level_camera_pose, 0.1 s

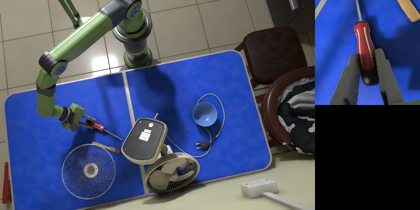R -297 1178 133, 65 73 -19, -48 21 -85, 24. Camera 1193, 0 98 19, 100 0 0
R426794283565573481452521415024

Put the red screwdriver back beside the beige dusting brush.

R426794283565573481452521415037
